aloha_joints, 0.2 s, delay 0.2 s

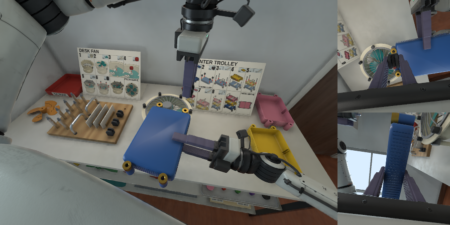R joints 51 42 -85 109 -15 28 -22, 341 89 234, -9 100 -1, 0 -1 -100, 45. L joints 112 26 -92 90 -70 98 158, 459 100 350, 0 0 -100, -100 -5 0, 27. Torso joints 371. Base. Head 23 48. Camera 143 31 598, 62 26 -74, 39 -92 0
[1.955, 0.458, -1.604, 1.574, -1.225, 1.703, 2.750, 0.21, 0.891, 0.737, -1.483, 1.896, -0.259, 0.494, -0.384, 0.35, 0.371, 0.000, 0.000, 0.000, 0.401, 0.837]

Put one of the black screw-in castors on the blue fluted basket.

[1.903, 0.472, -1.629, 1.609, -1.264, 1.651, 2.758, 0.12, 0.884, 0.735, -1.477, 1.894, -0.255, 0.498, -0.390, 0.27, 0.371, 0.000, 0.000, 0.000, 0.400, 0.837]
